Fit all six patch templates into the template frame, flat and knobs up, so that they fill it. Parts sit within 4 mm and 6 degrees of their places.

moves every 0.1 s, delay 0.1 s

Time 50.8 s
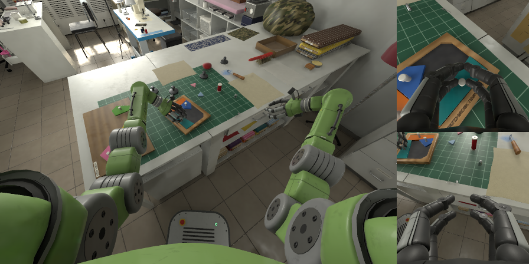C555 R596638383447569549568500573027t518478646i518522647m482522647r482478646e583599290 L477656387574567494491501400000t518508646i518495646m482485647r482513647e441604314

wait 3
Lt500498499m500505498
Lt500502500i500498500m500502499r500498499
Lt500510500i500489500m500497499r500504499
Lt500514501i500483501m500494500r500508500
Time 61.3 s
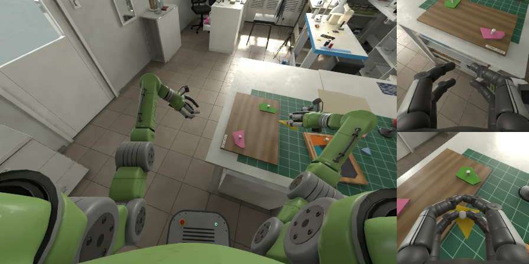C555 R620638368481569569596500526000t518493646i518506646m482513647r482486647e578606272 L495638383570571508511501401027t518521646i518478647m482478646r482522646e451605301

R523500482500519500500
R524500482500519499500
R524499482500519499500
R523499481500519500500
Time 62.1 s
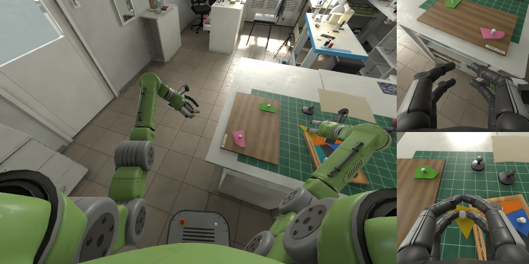C555 R641637353520569569596501471000t518493646i518506646m482513647r482486647e571610262 L495637383570571508511501401027t518521646i518478647m482478646r482522646e451603301

R524499481499519499500
R524499482499520499500
R524499482500520499500
R523499482500519500500
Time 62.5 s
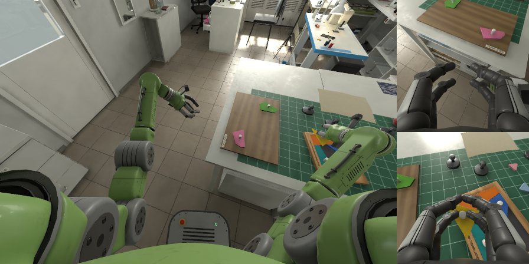C555 R653637345539570561584500446000t518493646i518506646m482513647r482486647e569610261 L495637383570571508511501401027t518521646i518478647m482478646r482522646e451603301

R523499481500519500500
R523499481500520499500
R523500482500520499500
R523499482500520500500
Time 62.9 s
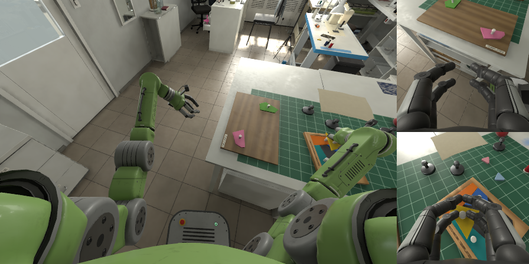C555 R663637337554569548566501425000t518493646i518506646m482513647r482486647e570610261 L495637383570571508511501401027t518521646i518478647m482478646r482522646e451603301

R524499481499519500500
R524499481499519500500
R523500482499520500500
R523502482500520500500
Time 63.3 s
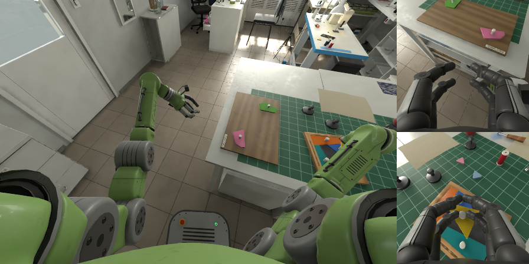C555 R674637329564570531543501410000t518493646i518506646m482513647r482486647e573609263 L495637383570571508511501401027t518521646i518478647m482478646r482522646e451603301

R523505482500519499500
R520514483499517499500
R515523487499513500500
R509529492500508500500
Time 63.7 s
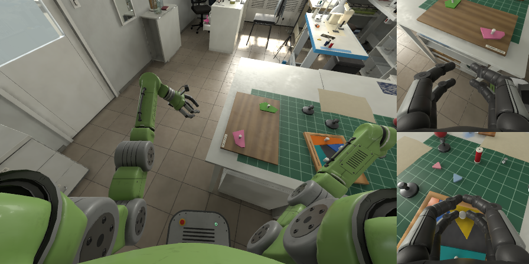C555 R683641322570570513518500402000t518493646i518506646m482513647r482486647e578609267 L495637383570571509511501401027t518521646i518478647m482478646r482522646e451603301

R503530496500504499500
R499523498
R498510499
hold
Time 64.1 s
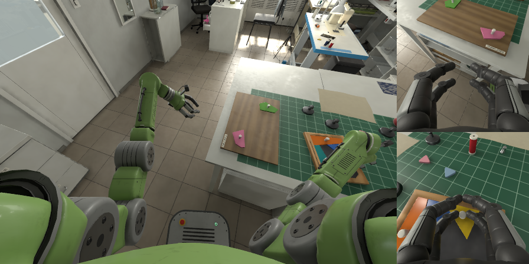C555 R685652321571570509513500401000t518493646i518506646m482513647r482486647e579612268 L495637383570571508511501401027t518521646i518478647m482478646r482522646e450603301

hold
R499499499
hold
R500499498501499500500
R500499497501498500500
hold
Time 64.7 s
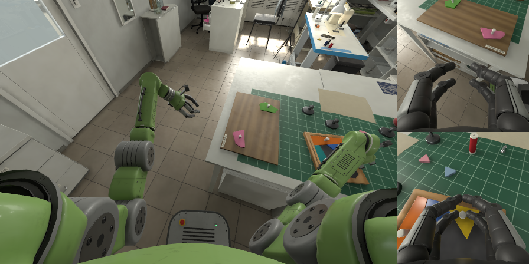C555 R685653320571570510513500401000t518493646i518506646m482513647r482486647e579612267 L495637383570571508511501401027t518521646i518478647m482478646r482522646e450603301

R498501499
R498503500
R499505499
R499505499
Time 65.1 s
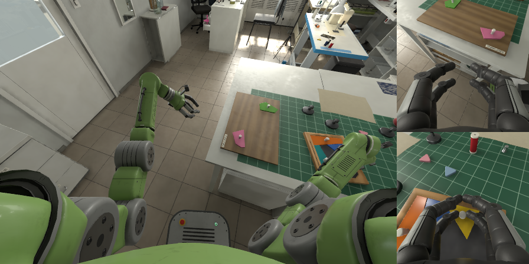C555 R685653320571570511515501401000t518493646i518506646m482513647r482486647e579613267 L495637383570571508511501401027t518521646i518478647m482478646r482522646e451603301

R499503499
hold
hold
Rt500501500i500499499m500495498r500506498
Rt500494501i500505500m500500499r500501499
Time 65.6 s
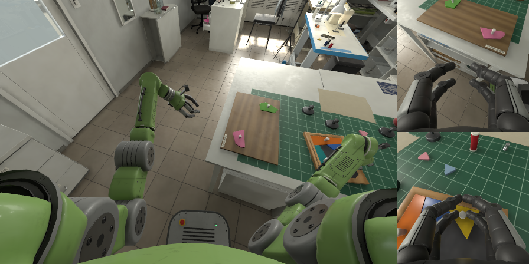C555 R685655320571570511515501401000t518493646i518506646m482513647r482486647e579613267 L495637383570571508511501401027t518521646i518478647m482478646r482522646e451603301

Rt500488501i500512501m500507500r500495500
Rt500487501i500514501m500508500r500493500
Rt500491500m500508500r500493500
Rm500504500r500496500
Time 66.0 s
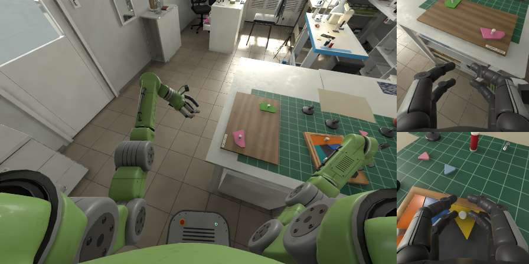C555 R685655320571570511515501401021t518481647i518518647m482519647r482481647e579613267 L495637383570571508511501401027t518521646i518478647m482478646r482522646e451603301

hold
R499499499
R499491499
R499477499
R496465503
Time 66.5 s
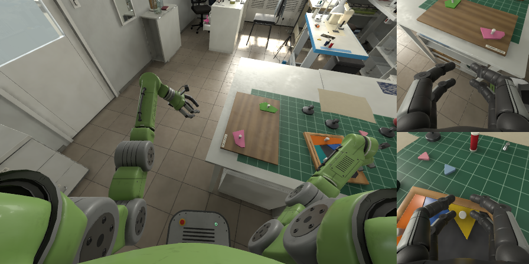C555 R685654320571570511515501401027t518478647i518521647m482522647r482478647e579613267 L495637383570571508511501401027t518521646i518478647m482478646r482522646e450603301

R491461510500498500500
R483466520500496500500
R474476531500494500500
R468487538500493500500
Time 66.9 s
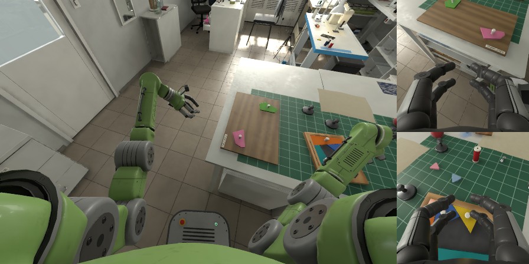C555 R682640325571569513518501402027t518478647i518521647m482522647r482478647e578609268 L495637383570571508511501401027t518521646i518478647m482478646r482522646e451603301

R466494542501493500500
R466498542501493500500
R466499542500493500500
R466499542500492500500
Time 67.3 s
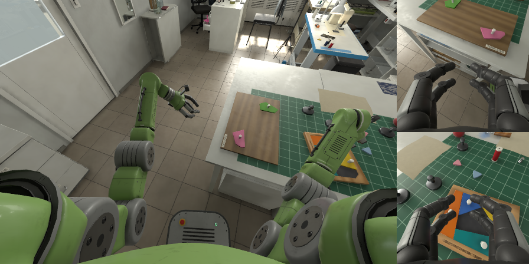C555 R668637342569569520527501404027t518478647i518521647m482522647r482478647e574608273 L495637383570571508511501401027t518521646i518478647m482478646r482522646e451603301

R466499542501492499500
R465499542501492499500
R465498542500492500500
R466499542500492500500
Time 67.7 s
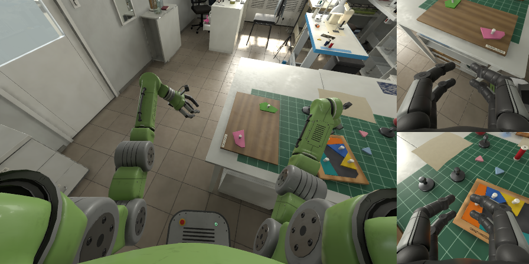C555 R654637361568568528537501407027t518478647i518521647m482522647r482478647e571607279 L495637383570571508511501401027t518521646i518478647m482478646r482522646e451603301

R466499542501492500500
R465499542501492500500
R465498542500492500500
R466498541500492500500
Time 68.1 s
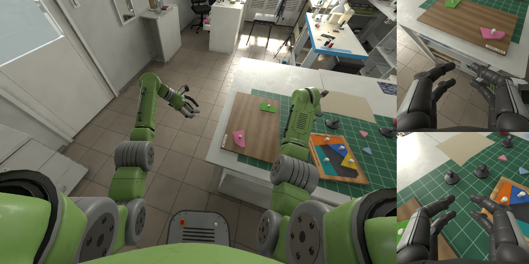C555 R640637379564568535547500412027t518478647i518521647m482522647r482478647e568605287 L495637382570571509511501401027t518521646i518478647m482478646r482522646e451603300

R466499541501492500500
R466499542501492500500
R466500542501492500500
R468504539501492499500
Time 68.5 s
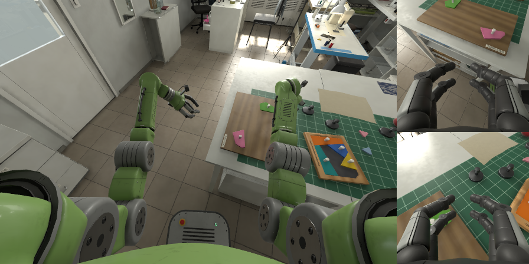C555 R626637397560568541557500418027t518478647i518521647m482522647r482478647e566601297 L495637382570571509511501401027t518521646i518478647m482478646r482522646e451603300

R471511533501493500500
R478517525501495500500
R487522515501497500500
R493520506500498500500
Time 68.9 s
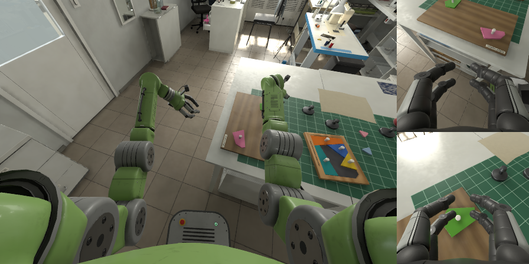C555 R614641412557568547564500423027t518478647i518521647m482522647r482478647e563598306 L495637382570571509511501401027t518521646i518478647m482478646r482522646e451603300

R498510501e500508503 Le500498502
hold
hold
hold
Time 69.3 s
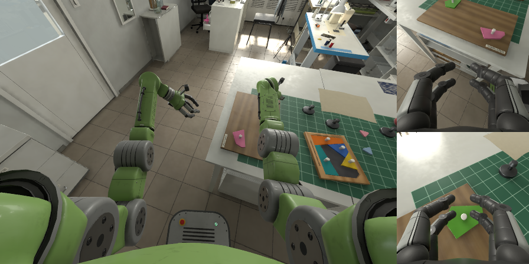C555 R612646414556568548565500424027t518478647i518521647m482522647r482478647e562600308 L495636382570571508511501401027t518521646i518478647m482478646r482522646e451602300

hold
hold
R501500498
hold
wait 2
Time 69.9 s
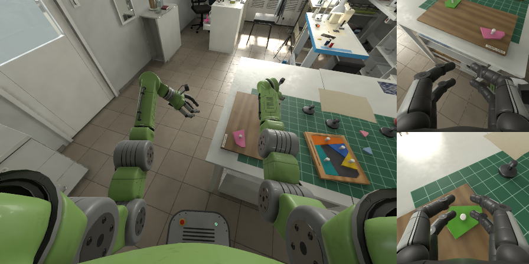C555 R613646414556568548565500424027t518478647i518521647m482522647r482478647e562600308 L495636382570571508511501401027t518521646i518478647m482478646r482522646e451602300

R499508499
R499517498
R499521498
R499517499
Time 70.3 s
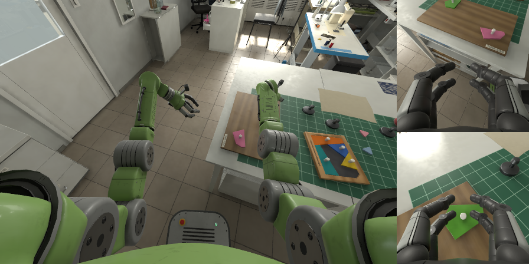C555 R613649414556568548565500424027t518478647i518521647m482522647r482478647e562602308 L495636382570571508511501401027t518521646i518478647m482478646r482522646e451602300

R499510499
hold
hold
hold
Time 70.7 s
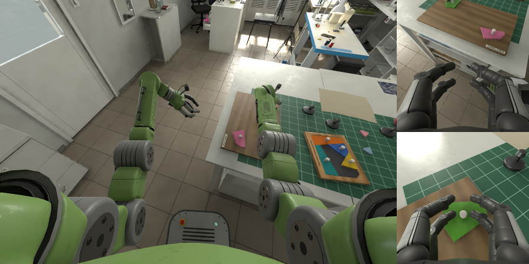C555 R613655414556568548565500424027t518478647i518521647m482522647r482478647e562603308 L495636382570571508511501401027t518521646i518478647m482478646r482522646e451602300

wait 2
Rt500505500i500495500m500495500r500506500
hold
Rt500505500i500495500m500495500r500506500
Rt500505500i500495500m500494500r500506500
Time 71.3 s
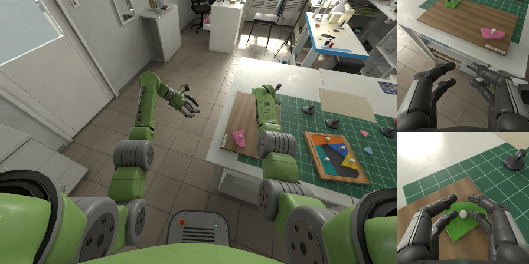C555 R613655414556568548565500424019t518483647i518517647m482518647r482483647e562603308 L495636382570571508511501401027t518521646i518478647m482478646r482522646e451602300

Rt500505500i500495500m500495500r500506500
Rt500505500i500495500m500494500r500506500
Rt500505500i500495500m500499499r500501499
Rt500505500i500495500
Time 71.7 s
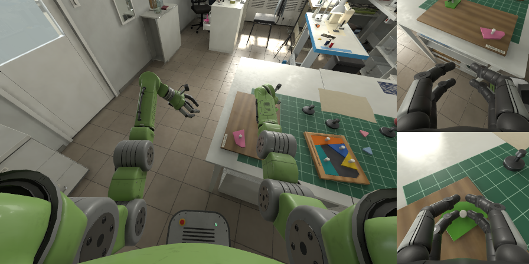C555 R613654414556568548565500424007t518489647i518512647m482515648r482486648e562603308 L495636382570571508511501401027t518521646i518478647m482478646r482522646e451602300

Rt500505500i500495500
Rt500505500i500494500
Rt500502499i500496498m500494498r500506498
Rt500504497i500492495m500489496r500511496
Rt500501498i500496497m500494498r500507498
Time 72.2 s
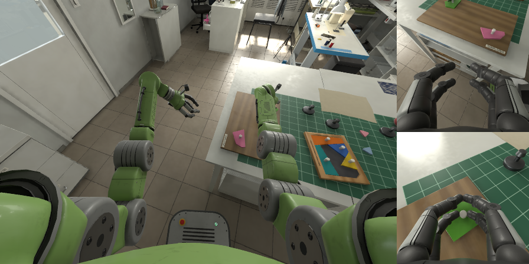C555 R613655414556568548565500424000t518494647i518507647m482514646r482486647e562603308 L495636382570571508511501401027t518521646i518478647m482478646r482522646e451602300

Rr500506498
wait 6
R499484498
R499469498500499500500 L502499498
R496461497501494500500 L511499494500502500500
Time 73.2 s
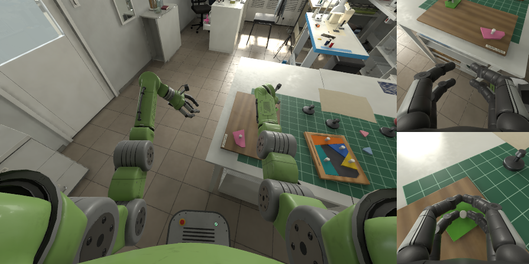C555 R613653414556568548565500424000t518493646i518506646m482514646r482487647e562603308 L495636382570571508511501401027t518521646i518478647m482478646r482522646e451602300

R494465495500489500500 L522499489500505500500
R492474494500485500500 L535499484500507500500
R490483494500482500500 L543499481500509500500
R489491494500481500500 L547499479500510500500
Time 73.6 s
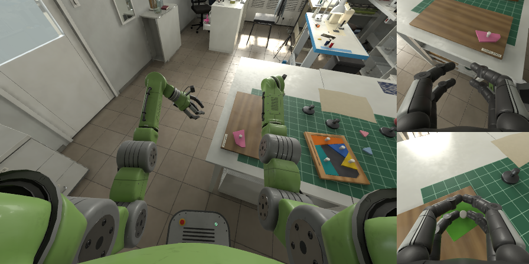C555 R610639413549567556575500434000t518493646i518506646m482514646r482487647e563602303 L504636379570571504505500400027t518521646i518478647m482478646r482522646e454602299

R490493494500481500500 L547499479500510500500
R489496494500481500500 L546499480500509499500
R489497494500481500500 L546499480500509499500
R488498494500481500500 L546499479500510500500
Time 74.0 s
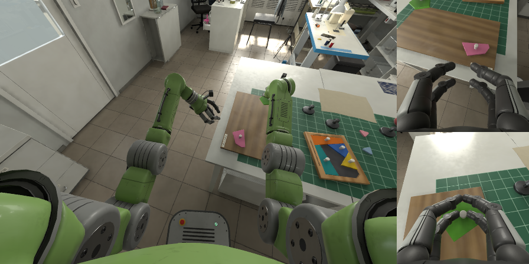C555 R605636411532567566590500457000t518493646i518506646m482514646r482487647e564604295 L523636370570571494491500400027t518521646i518478647m482478646r482522646e462602299

R489498494500481500500 L546499479500510500500
R489499494500481500500 L546500479500510499500
R489499494500481500500 L545503480500509499500
R488498494500481500500 L539509482500508500500
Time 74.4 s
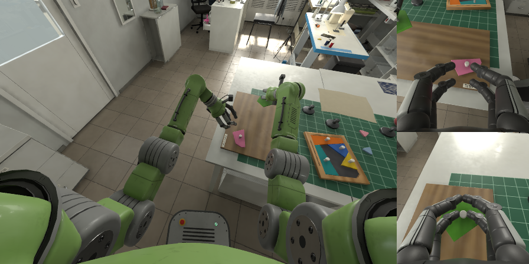C555 R600636409513567573598499482000t518493646i518506646m482514646r482487647e566606292 L543636361568571484477500403027t518521646i518478647m482478646r482522646e471600300

R488498494500481501500 L531514485500506500500
R488499494500481501500 L519520490500504500500
R488499494500481500500 L510521494500502499500
R488499494500481500500 L503513497
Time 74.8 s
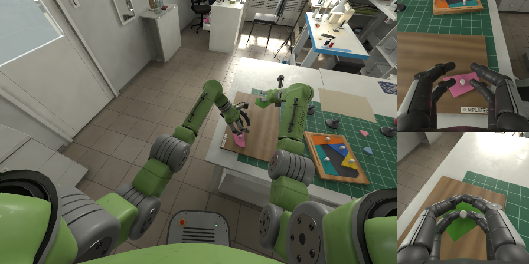C555 R594636407493567574600500510000t518493646i518506646m482514646r482487647e568606291 L557642355566571477468499405027t518521646i518478647m482478646r482522646e478600302

R488499493499481500500
R489499493499481500500 L499500499501500500500
R489499494500481500500
R489500494500481501500 L499499499
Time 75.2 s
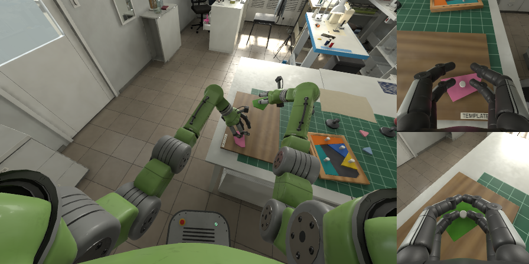C555 R589636405474568569593499536000t518493646i518506646m482514646r482487647e572604292 L558646355567571477467500406027t518521646i518478647m482478646r482522646e479602301

R488499494500481501500
R488498494500481500500
R489498494500481500500
R491498494499484500500
